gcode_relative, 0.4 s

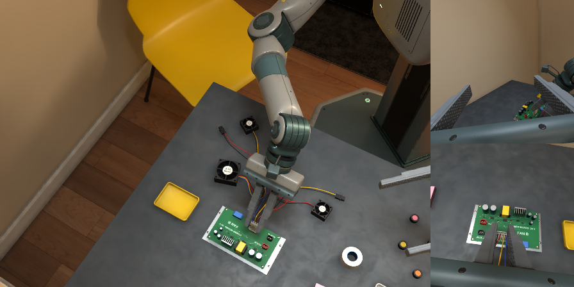R 675 342 63, 47 36 -80, 61 -79 0, 20. L 456 516 306, 99 -16 -7, -15 -99 4, 128. Camera 883 756 1248, -15 -48 -86, -93 36 -4

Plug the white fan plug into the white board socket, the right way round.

T1 G91 G1 X6.9 Y4.1 Z0.8 A3.0 B1.6 C0.0 S11.1
